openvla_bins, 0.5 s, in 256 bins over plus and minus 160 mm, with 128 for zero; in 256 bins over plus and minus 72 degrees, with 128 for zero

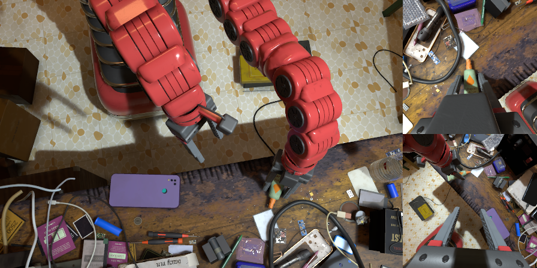R 14 22 709, 26 45 86, -62 76 -21, 50. L 180 134 867, -12 55 83, -93 -35 10, 40. Camera 888, 0 -24 -97

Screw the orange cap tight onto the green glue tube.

128 128 128 128 128 128 158 132 108 95 128 128 128 143
